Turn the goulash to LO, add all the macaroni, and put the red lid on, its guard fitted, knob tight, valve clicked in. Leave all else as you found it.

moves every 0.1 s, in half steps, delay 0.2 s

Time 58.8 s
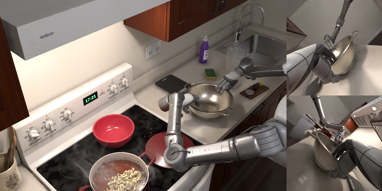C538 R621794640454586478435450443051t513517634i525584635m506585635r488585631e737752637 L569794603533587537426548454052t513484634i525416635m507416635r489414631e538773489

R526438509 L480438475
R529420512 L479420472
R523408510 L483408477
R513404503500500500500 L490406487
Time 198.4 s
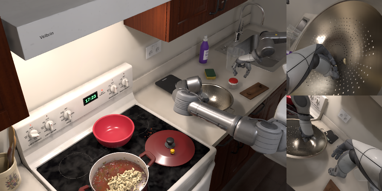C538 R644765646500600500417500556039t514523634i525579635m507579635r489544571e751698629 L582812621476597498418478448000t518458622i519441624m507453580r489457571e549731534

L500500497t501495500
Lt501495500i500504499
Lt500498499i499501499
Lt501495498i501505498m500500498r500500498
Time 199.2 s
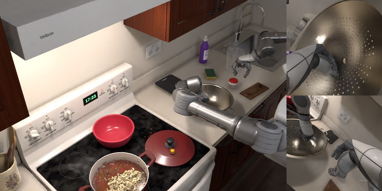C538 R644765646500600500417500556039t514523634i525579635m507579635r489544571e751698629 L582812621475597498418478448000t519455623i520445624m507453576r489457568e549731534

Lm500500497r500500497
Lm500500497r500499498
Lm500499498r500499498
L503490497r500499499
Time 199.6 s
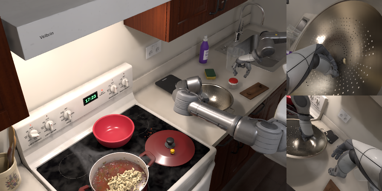C538 R644765646500600500417500556039t514523634i525579635m507579635r489544571e751698629 L582812621475597498418478448000t519455623i520445624m507453573r489456565e549731534

L505478497r500499499
L507464498m500500499
L513454498
L513454498
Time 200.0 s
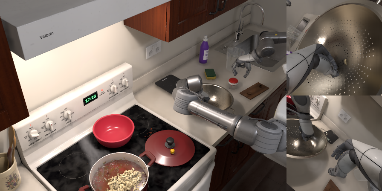C538 R644765646500600500417500556039t514523634i525579635m507579635r489544571e751698629 L583807621475597498418478448000t519455623i520444624m507452572r489455564e548728534

L510460498
L505476497t500497499i500502499m500500502r500500501
Lm500501504r500501503
L500498497m500501505r500501504
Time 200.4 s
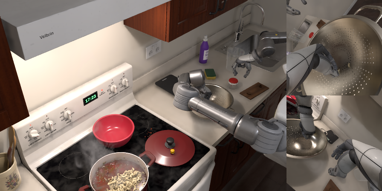C538 R644765646500600500417500556039t514523634i525579635m507579635r489544571e751698629 L585800621475597498418478448000t519456623i519443625m507452572r489455564e548722534

Lm500500504r500501504
Lt501498498
Li501502498
Li501503498
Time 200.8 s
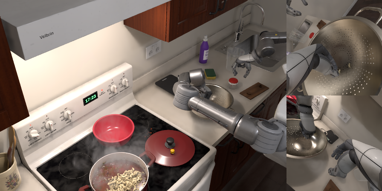C538 R644765646500600500417500556039t514523634i525579635m507579635r489544571e751698629 L585801621475597498418478448000t519456623i519443625m507453577r489456569e548722534

Lt501496499i501503498r500500499
L503480497t500500501i500499500
L510452498t498512503i498486504m500500501r500500501
L515426495t495527505i496472506m500500502r500500503
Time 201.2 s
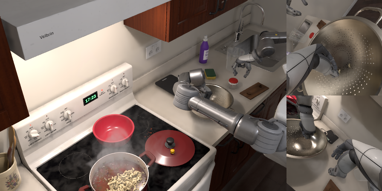C538 R644765646500600500417500556039t514523634i525579635m507579635r489544571e751698629 L585798621475597498418478448000t518456623i520442624m507453577r489456568e548722534

L518406492501498498500t495530504i497471504m500500502
L504404477501494496500m500500502
L482412453501490493500t498510501
L461436432502486491500
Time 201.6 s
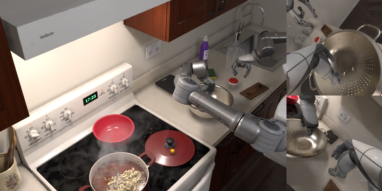C538 R644765646500600500417500556039t514523634i525579635m507579635r489544571e751698629 L587779618477597498419480445039t513487628i516411629m507453580r489456571e547710531

L443464416503482490500t500500499
R498498496 L434486409502480489500t500499499i500501500
L431494409502480489500
L432496410502480489500
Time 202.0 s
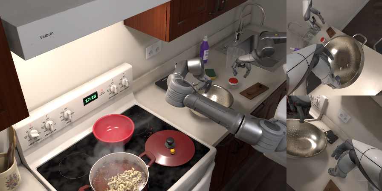C538 R644765646500600500417500556039t514523634i525579635m507579635r489544571e750698629 L575771601485599498426487434039t513487628i516411629m507453580r489456571e534703511

L434498411502478489500
L432498410501478490500
L431498409501480490500
L434502409501482490500
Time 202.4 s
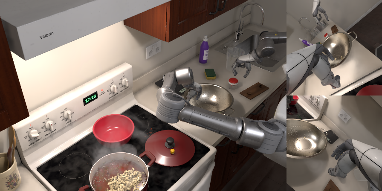C538 R644765646500600500417500556039t514523634i525579635m507579635r489544571e751698629 L562771584492600499435494424039t513487628i516411629m507453580r489456571e526704486

L434510411502480491500
L434520414501480493500
L437528414500482494500
L440534419500484497500
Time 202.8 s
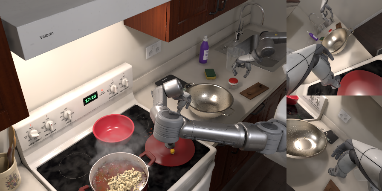C538 R644765646500600500417500556039t514523634i525579635m507579635r489544571e751698629 L546774563499600500449499414039t513487628i516411629m507453580r489456571e524707462

L446538427501486498500
L457536439500488500500
L467530453500490500500
L479518472500494500500
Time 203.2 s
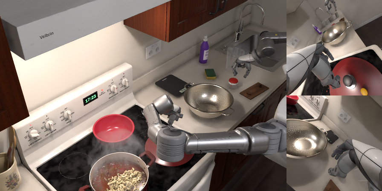C538 R644765646500600500417500556039t514523634i525579635m507579635r489544571e751698629 L536781549500600500457500410039t513487628i516411629m507453580r489456571e526711445

hold
hold
L503498500
hold
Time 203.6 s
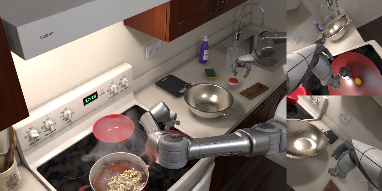C538 R644765646500600500417500556039t514523634i525579635m507579635r489544571e750698629 L533784546500600501459501409039t513487628i516411629m507453580r489456571e526712442

hold
L503498500
hold
hold
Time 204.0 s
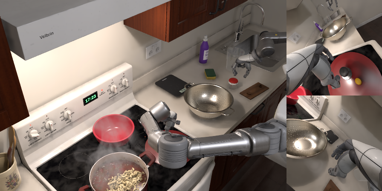C538 R644765646500600500417500556039t514523634i525579635m507579635r489544571e750698629 L533784546500600500459500409039t513487628i516411629m507453580r489456571e526711442

hold
Lt500501501i500498501m500500501
L503500497t499505504i502492505m499499515
Lt498511506i505488507m498484539
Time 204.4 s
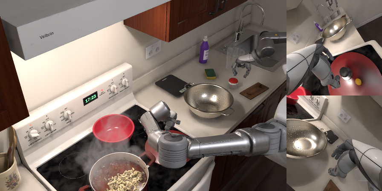C538 R644765646500600500417500556039t514523634i525579635m507579635r489544571e750698629 L533784546500600500459500409041t513488628i516410630m507453581r489456571e526711442

Lt497518505i506484505m499451550
Lt497516501i506487501m501438536
Li505491499m502460514
Lt499504499i503496499m501478501
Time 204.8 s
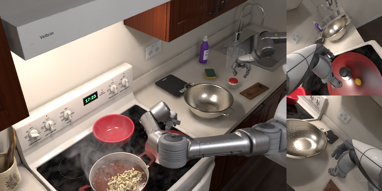C538 R644765646500600500417500556039t514523634i525579635m507579635r489544571e750698629 L533784546500600500459500409096t509507634i524390636m506400636r489456571e526712442

hold
Lt500499501m500499500
L501512498t501493501i500503501m500508500
L503534497t502490501i500507501m500511500
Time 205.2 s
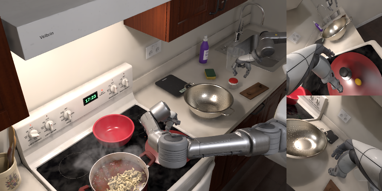C538 R644765646500600500417500556039t514523634i525579635m507579635r489544571e750698629 L533784546500600500459500409104t509510633i526388635m507389635r489456571e526712442

L503548497t502490500i500510500m500511500
L503552497t501494500i500509499m500511500
L501548498i500509499m500511500
L500542497t500498499i500509500m500510500
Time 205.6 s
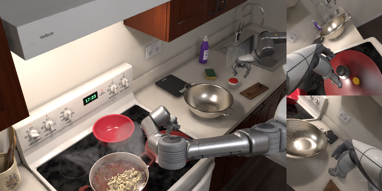C538 R644765646500600500417500556039t514523634i525579635m507579635r489544571e750698629 L534795546500600500459500409079t511497635i526400635m507405635r489456571e525716443

L503528497t501494500i500510500m500505500
L504512498t501491500i500506500m500503500
Lt502490500i500505500
Lt500496500i500504500m500504499
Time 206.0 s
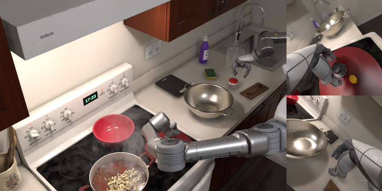C538 R644765646500600500417500556039t514523634i525579635m507579635r489544571e750698629 L534800546500600500459500409065t512492634i526410635m507412635r489456571e525720444

Lt500501500i500501500m500501500
Lt500499500i500502500m500502500
Lt501496500i500505500m500504500
Lm500505500
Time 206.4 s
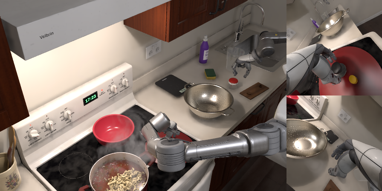C538 R644765646500600500417500556039t514523634i525579635m507579635r489544571e750698629 L534800546500600500459500409057t512488634i526414635m507415635r489456571e525720444

Lt501495500i500505500m500505500
Lt501495500i500505500m500504500
Lt501495500i500505500m500505500
Lt501495500i500505500m500505500
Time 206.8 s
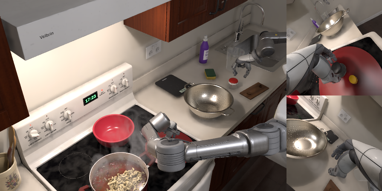C538 R644765646500600500417500556039t514523634i525579635m507579635r489544571e750698629 L534800546500600500459500409044t513482634i526421635m507421635r489456571e525720444

Lt501495500i500505500m500504500
Lt501495500i500505500m500505500
Lt500500499i500505500m500504500
Lt500496500i500502500m500501500
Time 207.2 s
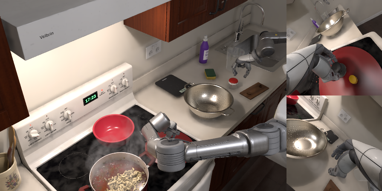C538 R644765646500600500417500556039t514523634i525579635m507579635r489544571e750698629 L534800546500600500459500409036t514478634i526426635m506426635r489456571e525720444

Lt501482496i499507498m500507497r500500498
Lt503468491i498513496m500512495r500500497
Lt504463488i498516495m499515494r500500497
Lt503465488r500500497
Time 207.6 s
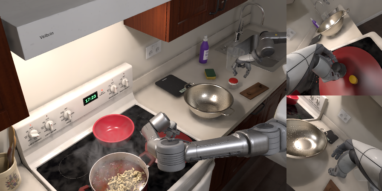C538 R644765646500600500417500556039t514523634i525579635m507579635r489544571e750698629 L534800546500600500459500409032t514475634i526427635m507428635r489456569e525720444

L501498498t504465488i498518494m499517493r500500497
Lt503465488m500517493r500500497
Lt503465488r500499497
Lt503465487r500499497
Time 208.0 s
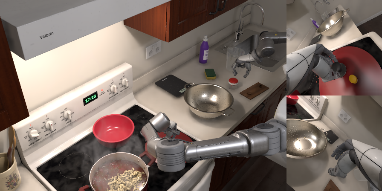C538 R644765646500600500417500556039t514523634i525579635m507579635r489544571e750698629 L534800546500600500459500409031t514475634i526428635m506428635r489456565e525720444

L501492498t503465487r500499497
L501476498t503465487
L501454498500500500500t503465488r500499498
L503424497t503465488
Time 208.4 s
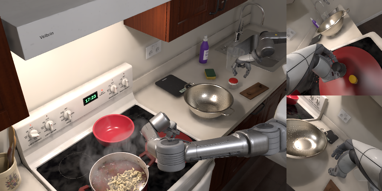C538 R643765646500600500417500556039t514523634i525579635m507579635r489544571e751698629 L534797546500600500459500409031t514475634i527428635m507428635r489455561e525719444

L501408498t503465488r500499499
L503402500t503465488
L501400498t503465488e508454497
L498398496t503465488
